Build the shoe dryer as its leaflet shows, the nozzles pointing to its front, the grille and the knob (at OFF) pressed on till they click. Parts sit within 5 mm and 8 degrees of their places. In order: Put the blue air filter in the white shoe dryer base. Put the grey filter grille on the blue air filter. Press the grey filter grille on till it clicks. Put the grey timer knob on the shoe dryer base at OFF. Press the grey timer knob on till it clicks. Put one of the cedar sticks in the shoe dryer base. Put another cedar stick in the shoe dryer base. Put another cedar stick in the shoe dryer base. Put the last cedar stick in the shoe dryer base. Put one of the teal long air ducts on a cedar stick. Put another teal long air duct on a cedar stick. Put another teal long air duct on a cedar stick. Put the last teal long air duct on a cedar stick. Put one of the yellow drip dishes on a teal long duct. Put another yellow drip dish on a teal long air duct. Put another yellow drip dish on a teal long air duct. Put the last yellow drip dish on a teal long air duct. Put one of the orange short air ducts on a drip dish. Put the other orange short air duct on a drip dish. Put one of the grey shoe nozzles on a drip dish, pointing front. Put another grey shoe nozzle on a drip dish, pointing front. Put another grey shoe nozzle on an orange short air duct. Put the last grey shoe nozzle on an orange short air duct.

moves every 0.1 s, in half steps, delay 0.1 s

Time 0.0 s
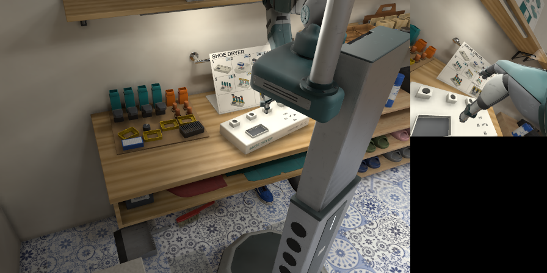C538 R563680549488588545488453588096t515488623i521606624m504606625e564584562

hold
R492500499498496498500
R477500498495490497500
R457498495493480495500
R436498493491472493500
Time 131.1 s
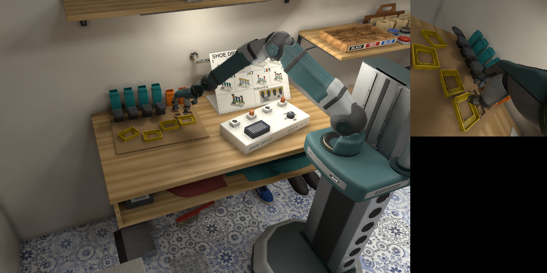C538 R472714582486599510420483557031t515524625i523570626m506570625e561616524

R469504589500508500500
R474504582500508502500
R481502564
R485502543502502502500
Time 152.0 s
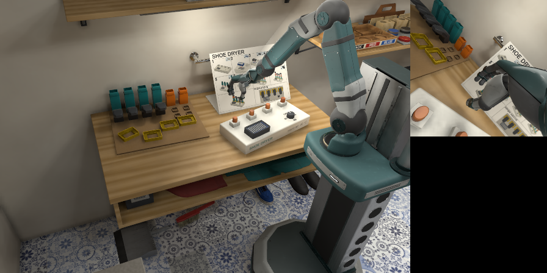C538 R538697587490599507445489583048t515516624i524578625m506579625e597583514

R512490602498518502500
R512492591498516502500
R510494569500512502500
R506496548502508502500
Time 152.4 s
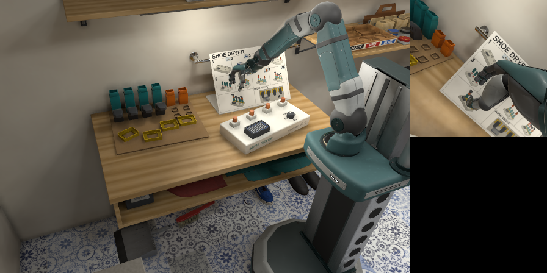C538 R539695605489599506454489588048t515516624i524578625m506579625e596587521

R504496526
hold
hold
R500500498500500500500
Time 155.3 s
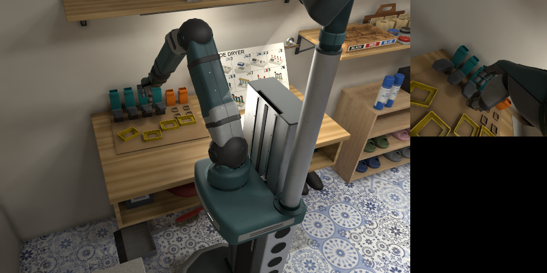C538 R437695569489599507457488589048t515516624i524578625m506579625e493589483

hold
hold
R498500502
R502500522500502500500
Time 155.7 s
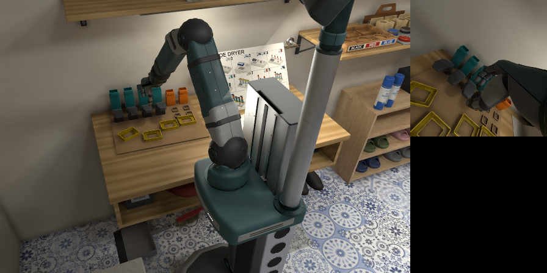C538 R437695569489599507457488589048t515516624i524578625m506579625e493589483

R506500544500504500500
R506500570500506500500
R508500594502508500500
R509500608502510500500
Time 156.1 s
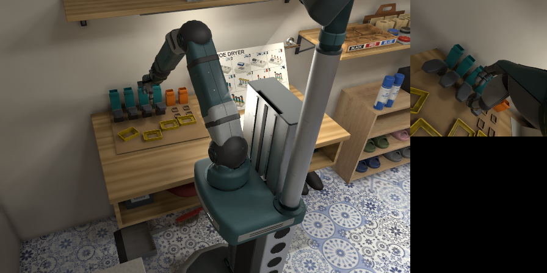C538 R438695578489599508459489591048t515516624i524578625m506579625e493592488

R509500610500510500500
R511498608500510500500
R511500600502508502500
R509500578502506502500
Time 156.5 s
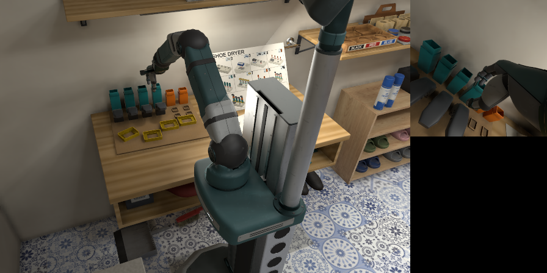C538 R440695601490599508465489593048t515516624i524578625m506579625e491604500

R507500552502504502500
R504498526
R502498510
hold
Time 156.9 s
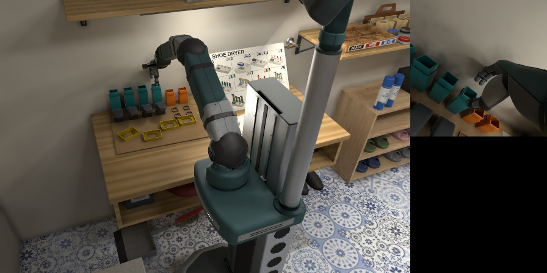C538 R441695613490599509469488594048t515516624i524578625m506579625e491613507

R500500500500500500500
hold
R500504498
R502522498
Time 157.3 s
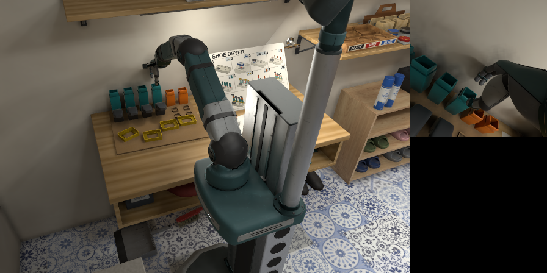C538 R441695613490599509469488594048t515516624i524578625m506579625e491613507

R502542500
R500560502
R500568500
R500560498
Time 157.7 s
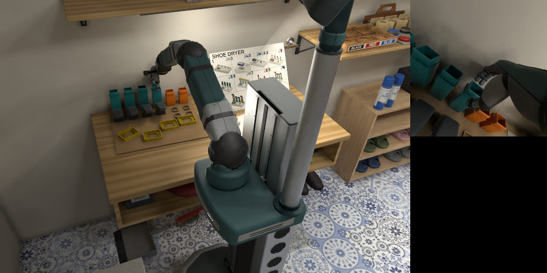C538 R441706613490599509469488594048t515516624i524578625m506579625e489618510

R500544500
R500524500
hold
hold
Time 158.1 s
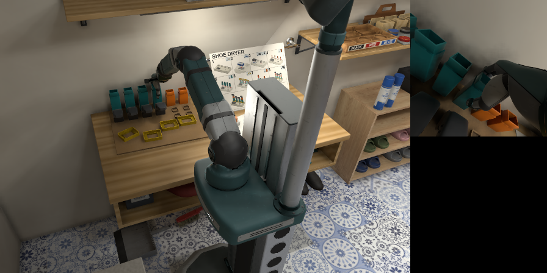C538 R441713613490599509469488594048t515516624i524578625m506579625e489621511

Rt500507500i499494500m500495500
Rt500513500i499488500m500489500
Ri500488500m500489500
Rt500502500i500499500m500499500
Rt502513496i499496498m500497498
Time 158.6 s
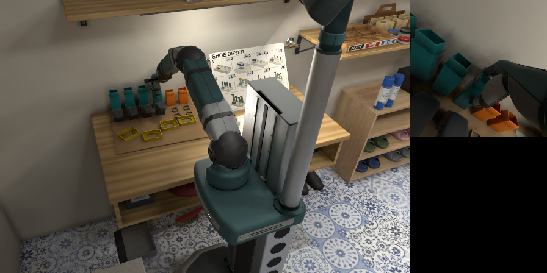C538 R441713613490599509469488594033t515523625i524570626m507571625e489621511

Rt503525492i498490497m499491496
Rt503529490i498486496m499488495
Rt503526491
Rt503528491i499483496m500486496
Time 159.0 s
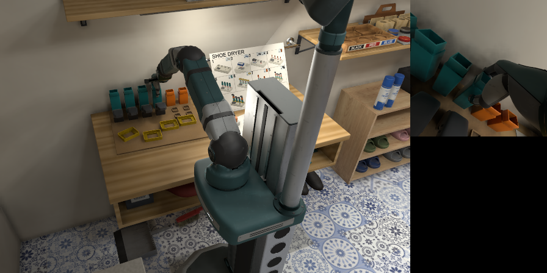C538 R441713613490599509469488594030t515526624i523571625m506571624e489621511

hold
hold
R500482500
R500462500
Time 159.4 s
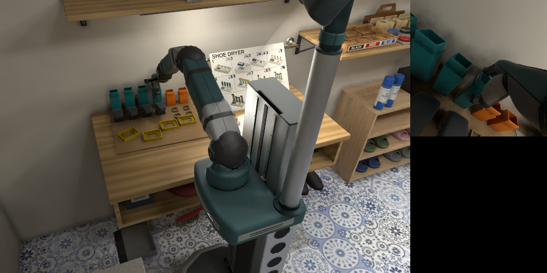C538 R441713613490599509469488594030t515525624i524570625m507571625e489621511

R500436500
R500418500
R500404500
R501402496
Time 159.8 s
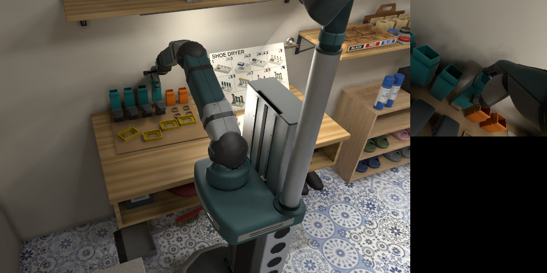C538 R441698613490599509469488594030t515525624i524570625m507571625e491613507

R499406484500498500500
R496420464500496500500
R494456432500494498500
R492490406500492498500
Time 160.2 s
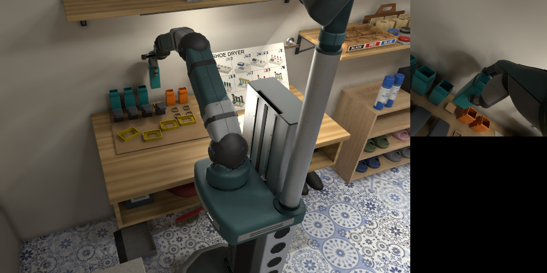C538 R441680608490599510467487594030t515525624i524570625m507571625e493601499

R492506394500490498500
R491510392500490498500
R489512392500490500500
R489512390498488500500
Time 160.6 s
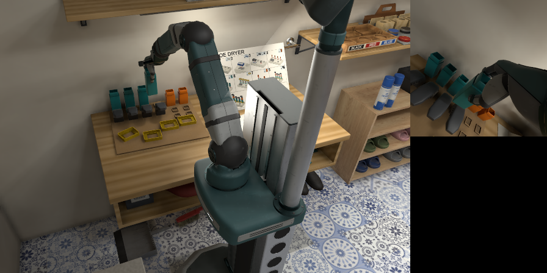C538 R439680588490599509461487591030t515525624i524570625m507571625e495592488

R489510390498488498500
R489510390498488498500
R489510392498488500500
R487510393498488500500
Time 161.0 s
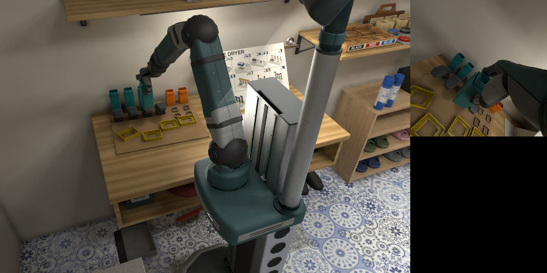C538 R437683562489599508452488587030t515525624i524570625m507571625e498582472

R488508397498488500500
R489508404498488500500
R491506426498492500500
R491504451498494500500
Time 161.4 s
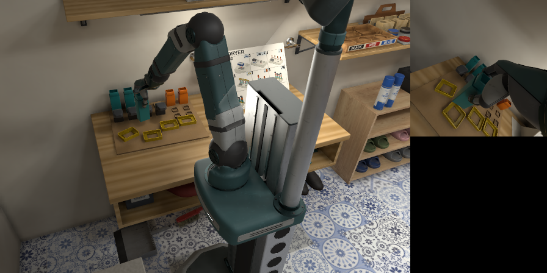C538 R436685541488599507445488583030t515525624i524570625m507571625e501578463

R493504473
hold
hold
hold
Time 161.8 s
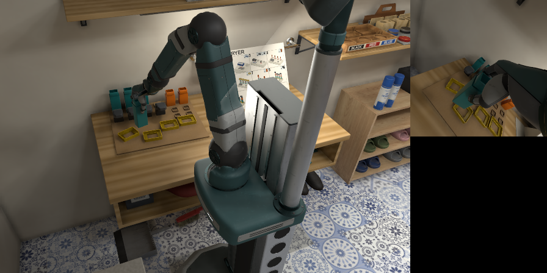C538 R435685536488599506443488582030t515525624i524570625m507571625e502577461

R500500500500500500500
hold
B498500500
B494500500
R500498500 B488500500
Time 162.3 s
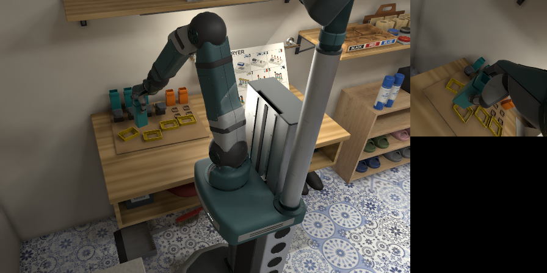C538 R435685536488599506443488582030t515525624i524570625m507571625e502577462

B481500500
B473500500
B467500500
B461500500
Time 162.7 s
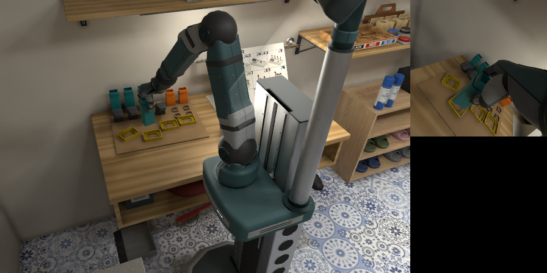C538 R446685541488599506443488582030t515525624i524570625m507571625e513577466

B456500500
B451500500
B446500500
B441500500
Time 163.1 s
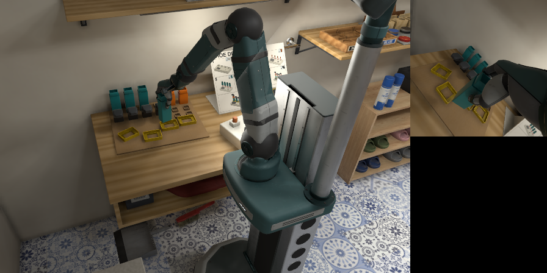C538 R465685548488599506443488582030t515525624i524570625m507571625e532577473

B437500500
B434500500
B431500500
B429500500
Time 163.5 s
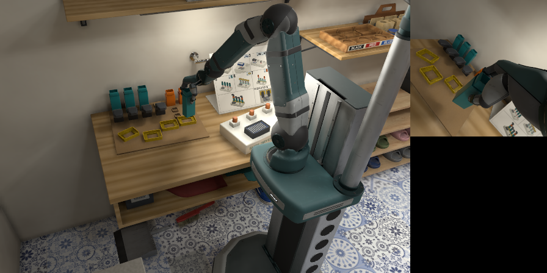C538 R491685558488599506443488582030t515525624i524570625m507571625e558577483

B428500500
B427500500
R500500500 B426500500
Rt504529490 B427500500
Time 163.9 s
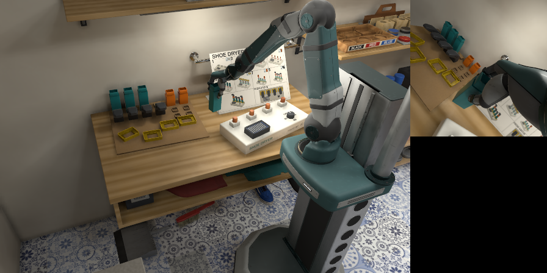C538 R521685570488599506443488582030t515525624i524570625m507571625e588577495

B428500500
B429500500
B431500500
B434500500
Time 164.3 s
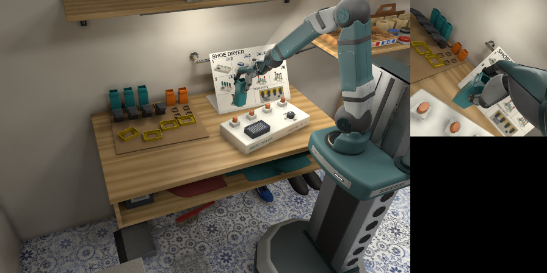C538 R546685580488599506443488582030t515525624i524570625m507570625e609577503

B438500500
B442500501
B446500501
B451500500
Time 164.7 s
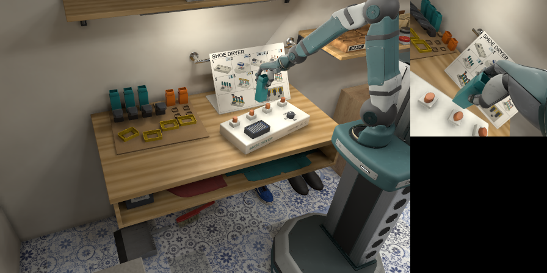C538 R570685589488599506443488582030t515525624i524570625m507570625e634577513

B456500500
B462500500
B468500500
B475500500
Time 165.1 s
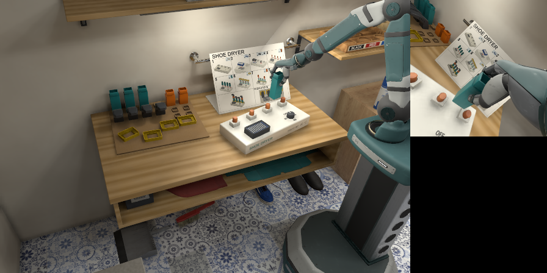C538 R589685597488599506443488582030t515525624i524570625m507570625e656577522

B481500500
B488500500
B494500500
hold
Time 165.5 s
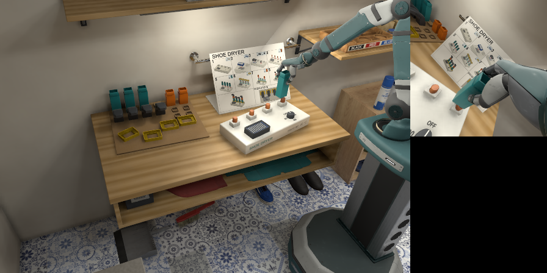C538 R594685599488599506443488582030t515525624i524570625m507570625e661577524

hold
hold
hold
R511514504500502498500
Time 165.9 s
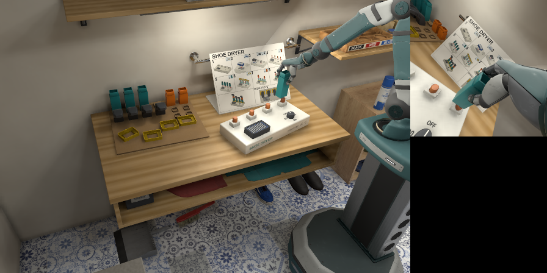C538 R594685599488599506443488582030t515525624i524570625m507570625e661577524

R520528509499502496500
R516536507
R507536503
R502522500
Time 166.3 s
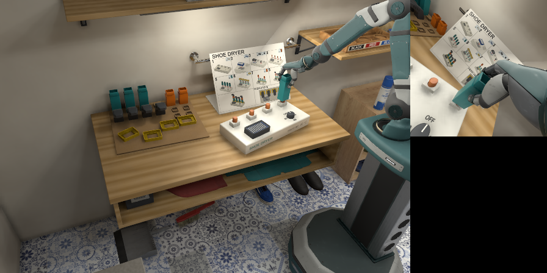C538 R597691600490599506444489582030t515525624i524570625m507570625e660578527

R502508500
hold
hold
R500502500498500500500
R500504500
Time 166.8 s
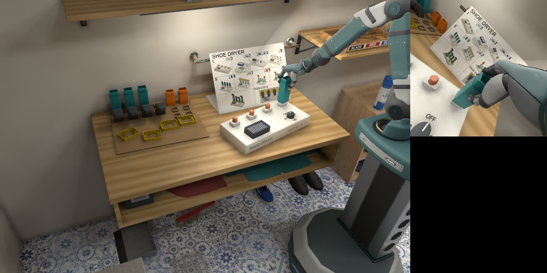C538 R597693600490599506444489582030t515525624i524570625m507570625e658579528

R500506500
R500506500500500500500
R500506500
R500508500
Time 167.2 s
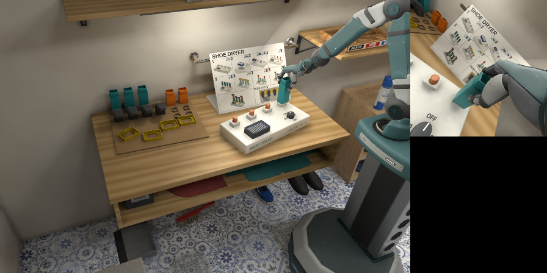C538 R597695600490599505444490582030t515525624i524570625m507570625e658580529

hold
hold
hold
R500508500
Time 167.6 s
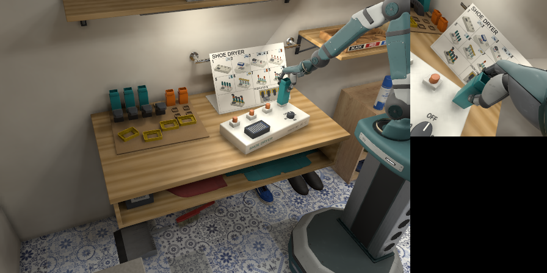C538 R597696600490599505444490582030t515525624i524570625m507570625e657580530

R500516500
R500520500
R500518500
R500512500
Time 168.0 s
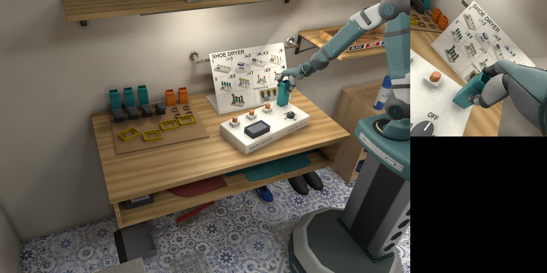C538 R597699600490599505444490582030t515525624i524570625m507570625e655581532

hold
hold
Rt502522493i498488497m499490497
Rt501508498i499496499m500497499
Rt500499500i500501500m500501500
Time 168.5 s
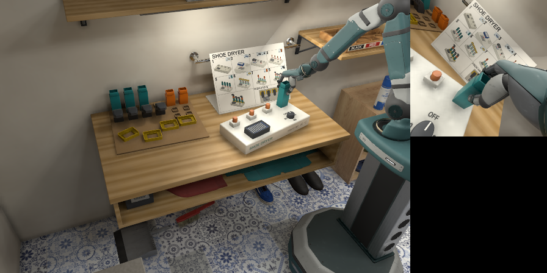C538 R597700600490599505444490582031t515525624i524570625m507571625e655582532

Rt500497500i500503500m500503500
Rt500496500i500505500m500505500
Rt500493500i500506500m500506500
Rt500495500i500503500m500503500
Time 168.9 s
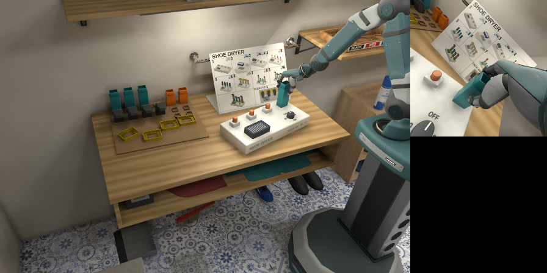C538 R597700600490599505444490582039t515521624i524575625m507575625e655582532

hold
R500496500
R500482500
R500466500
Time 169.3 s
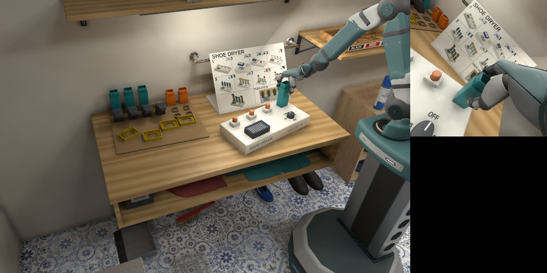C538 R597698600490599505444490582045t515517624i524577625m507577625e656581531

R500454500
R500444500
R500432500
R498420502
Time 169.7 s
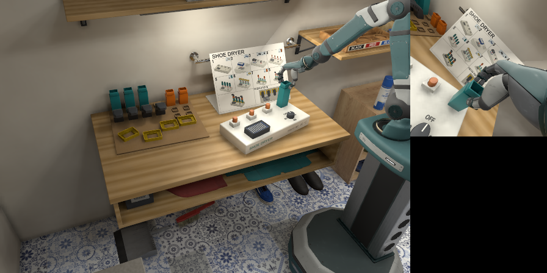C538 R597689600490599505444490582045t515517624i524577625m507577625e659578527

R499426516500502500500
R500446535500504500500
R498492557500508500500
R499536573500510502500
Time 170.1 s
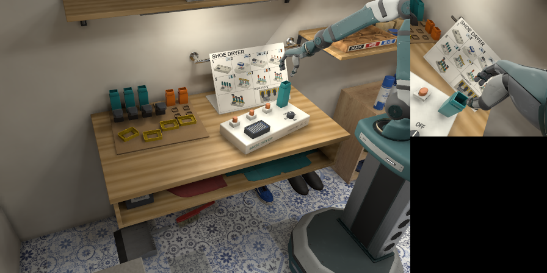C538 R597676607490599506447490584045t515517624i524577625m507577625e663577523

R498560584500510502500
R500562583500510502500
R501558577502510502500
R500552571502508502500
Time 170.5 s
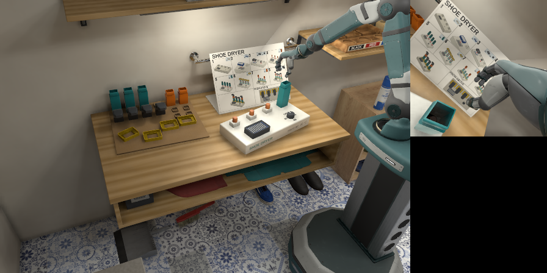C538 R596687622489599506453490588045t515517624i524577625m507577625e657582535

R501540555502506502500
R502526536500504502500
R503512518
hold
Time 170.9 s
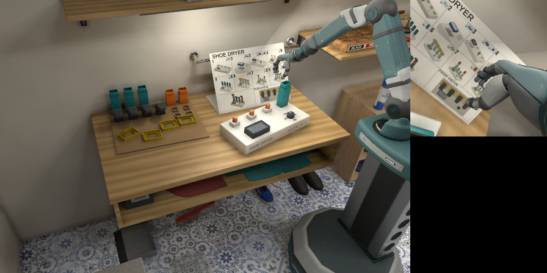C538 R596695632489599507457489589045t515517624i524577625m507577625e652589546

hold
hold
R500500500500500500500 B501500500
B505500500
B512500500
